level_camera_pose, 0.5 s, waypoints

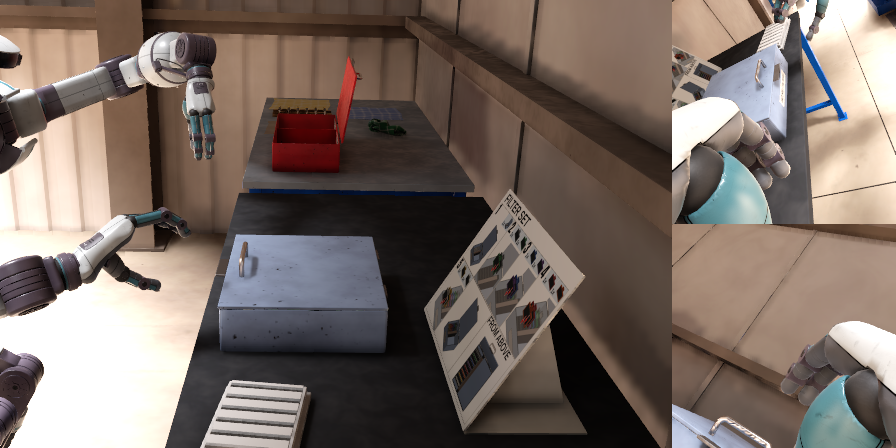R -300 534 1293, 72 49 49, 39 -87 29, 92, tips 21 2 153, 30 114 155, 5 114 155. L -328 464 1830, -1 100 0, -36 0 93, 69, tips 21 -13 153, 30 -103 154, 6 -103 154. Base. Camera 1535, 1 34 94, 100 -3 0
R425634573572549549539413529092t500500500i500500500m500500500 L418616708499600500464500593069t500500500i500500500m500500500 B500500500

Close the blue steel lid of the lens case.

R421625563572549549539413529100t500496500i500503500m500504500 L418616708499600500464500593070
